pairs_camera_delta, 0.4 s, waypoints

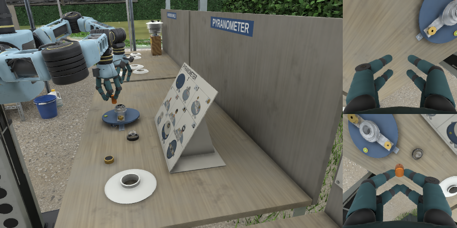R -245 -69 972, 3 91 40, 75 25 -62, 13, tips 18 -15 130, 19 14 130, -19 5 127, -19 -5 127. L -258 -180 1284, 3 91 41, -55 36 -76, 30, tips 19 24 131, 19 -23 131, -19 -23 131, -19 23 131. Base. Camera 498, -3 -91 -41

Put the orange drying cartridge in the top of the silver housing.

R: position x=-11 y=-53 z=+111 grip=-13 thumb thumb_x=+0 thumb_y=+22 thumb_z=-11 index index_x=+1 index_y=-35 index_z=-24 middle middle_x=+0 middle_y=-25 middle_z=-17 ring ring_x=+0 ring_y=+25 ring_z=-18 | L: position x=+0 y=+0 z=+0 rotation rx=-0.1 ry=+0.0 rz=+0.0 grip=+1 thumb thumb_x=+0 thumb_y=-1 thumb_z=+0 index index_x=+0 index_y=+0 index_z=+0 middle middle_x=+0 middle_y=+0 middle_z=+0 ring ring_x=+0 ring_y=+0 ring_z=+0 | base forward=+0 left=+0 turn_left=+0.0
